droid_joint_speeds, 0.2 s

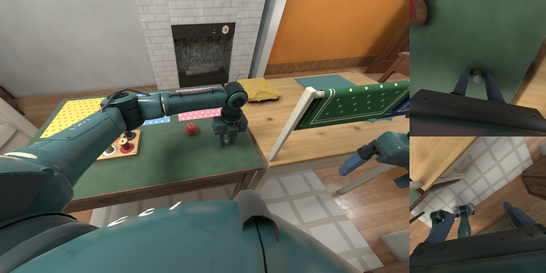R joints -28 119 22 121 109 -70 40, 369 -326 917, 0 0 -100, 0 -100 0, 110. L joints 73 16 -81 83 73 -92 89, 485 34 797, 0 0 -100, 42 -91 0, 35. Torso joints 316. Base. Head 15 48. Camera 105 20 1242, 65 17 -74, 26 -97 0

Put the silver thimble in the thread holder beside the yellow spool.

[0.00, 0.00, 0.00, 0.00, 0.00, 0.00, 0.00, 0.00, 0.00, 0.00, 0.00, -0.01, 0.00, 0.00, 0.00, 0.72, 0.000, 0.000, 0.000, 0.00, 0.00, 0.00]
